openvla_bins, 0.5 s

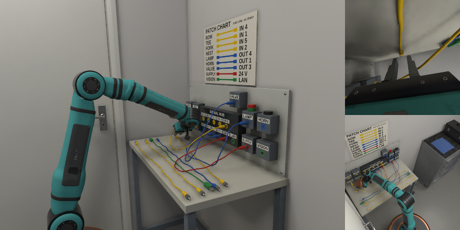R 34 111 1459, -33 45 83, -91 10 -41, 25. Camera 406, -3 -98 -18

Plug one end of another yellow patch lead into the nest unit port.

125 140 138 128 128 128 57
